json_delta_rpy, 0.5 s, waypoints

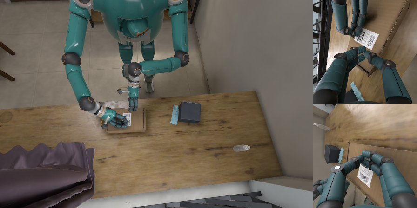R 664 -87 455, 34 67 -66, 19 -73 -65, 0, tips 0 -9 144, 12 1 146, -12 -2 144. L 584 -44 480, 63 -16 -76, -77 -26 -58, 0, tips 0 6 146, 12 -5 147, -12 -6 147. Base. Camera 866 31 1354, -32 7 -94, 9 99 5

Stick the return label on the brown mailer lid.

{"right": {"position": {"x": 0.5, "y": -0.5, "z": -4.1}, "rotation": {"roll": -0.2, "pitch": -0.2, "yaw": 0.0}, "thumb": {"thumb_x": 0.0, "thumb_y": 0.0, "thumb_z": -0.9}, "index": {"index_x": 0.0, "index_y": 0.7, "index_z": -0.8}, "middle": {"middle_x": 0.0, "middle_y": 5.9, "middle_z": 2.1}}, "left": {"position": {"x": 15.1, "y": 25.7, "z": -2.2}, "rotation": {"roll": -12.3, "pitch": -1.8, "yaw": 15.4}, "thumb": {"thumb_x": 0.0, "thumb_y": -2.9, "thumb_z": -1.9}, "index": {"index_x": 0.0, "index_y": 2.8, "index_z": -1.6}, "middle": {"middle_x": 0.0, "middle_y": 2.7, "middle_z": -1.7}}, "base": {"forward": 0.8, "left": 0.1, "turn_left": 0.0}}
